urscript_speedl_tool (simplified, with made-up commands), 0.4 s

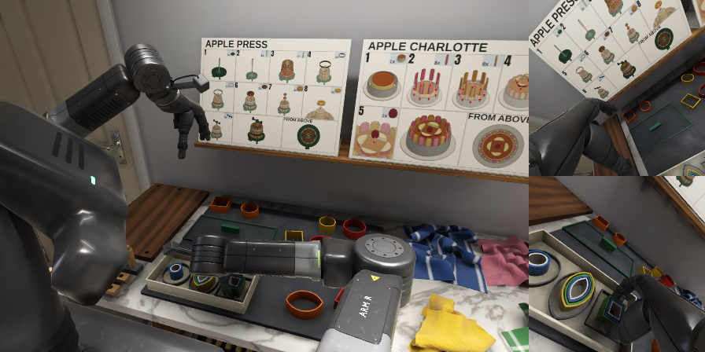R -88 598 560, 2 100 6, 31 -6 95, 42, tips 15 18 124, 24 75 125, 7 75 125, -10 42 57, -22 42 51. L -178 300 716, 0 100 0, -30 0 -95, 96, tips 15 12 123, 23 -106 124, 6 -106 125, -10 -40 66, -21 -39 60. Base. Camera 1505, -1 48 88, 100 2 0

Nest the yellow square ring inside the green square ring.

right: speedl(in_tool([-0.002, 0.007, -0.043, 0.00, 0.00, 0.00]), a=5)
right: rq_move(108)
right: set_thumb([0.000, -0.015, 0.000])
right: set_index([0.000, 0.016, 0.000])
right: set_middle([0.000, 0.014, 0.000])
right: set_ring([0.001, -0.003, 0.010])
right: set_little([0.000, -0.003, 0.009])
left: speedl(in_tool([0.000, 0.000, 0.000, 0.00, 0.00, 0.00]), a=5)
left: rq_move(0)
left: set_thumb([0.000, 0.000, 0.000])
left: set_index([0.000, 0.000, 0.000])
left: set_middle([0.000, 0.000, 0.000])
left: set_ring([0.000, 0.000, 0.000])
left: set_little([0.000, 0.000, 0.000])
set_base([0.000, 0.000, 0.000])
